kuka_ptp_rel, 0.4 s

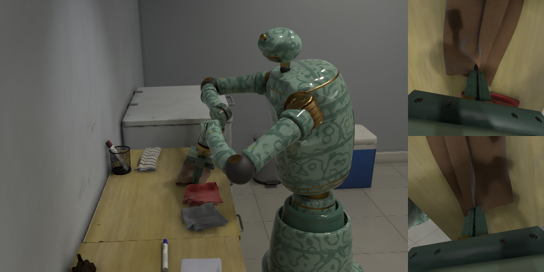R joints 99 28 -102 127 95 -110 61, 442 -96 776, 30 -8 -95, 92 -22 31, 2. L joints 77 36 -75 122 89 -112 12, 492 110 773, 29 -8 -95, -93 23 -30, 2. Torso joints 184. Base. Camera 501 1654 1482, -3 -94 -33, -100 4 -3

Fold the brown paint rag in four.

R: PTP_REL {A1 -0.78, A2 0.50, A3 0.78, A4 -0.59, A5 0.91, A6 1.35, A7 -1.88}
R: GRIP(7.8)
L: PTP_REL {A1 0.68, A2 -0.15, A3 -0.10, A4 -1.48, A5 2.92, A6 -0.36, A7 -0.62}
L: GRIP(16.9)
